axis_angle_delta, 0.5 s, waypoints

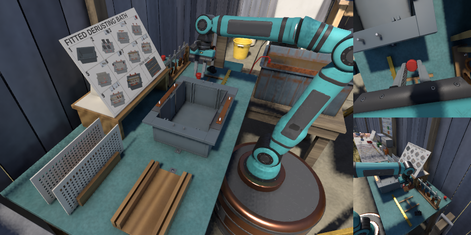R 480 40 110, -3 25 -97, 99 12 0, 27. Base. Camera 84 910 639, 39 -65 -65, -86 -52 0

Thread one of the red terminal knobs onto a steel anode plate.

position: 2.0 10.8 7.2; rotation: 0.64 0.63 0.44 0.3; gripper: 1.7
